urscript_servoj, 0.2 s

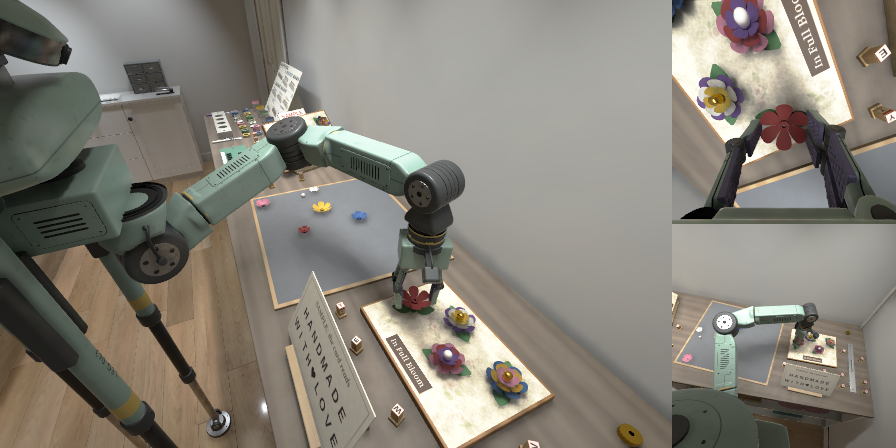R joints -23 108 86 96 72 92 43, 687 -233 924, 0 0 -100, -89 45 0, 55. Torso joints 617. Base. Camera 397 -567 1406, 29 76 -58, 92 -38 -4
servoj([-0.4066, 1.8804, 1.5037, 1.6745, 1.2518, 1.6016, 0.7563])
rq_move(137)
set_torso([0.617])
set_base([0.000, 0.000, 0.0000])

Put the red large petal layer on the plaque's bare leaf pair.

servoj([-0.4068, 1.8723, 1.5122, 1.6807, 1.2610, 1.5927, 0.7534])
rq_move(138)
set_base([0.000, 0.000, 0.0001])
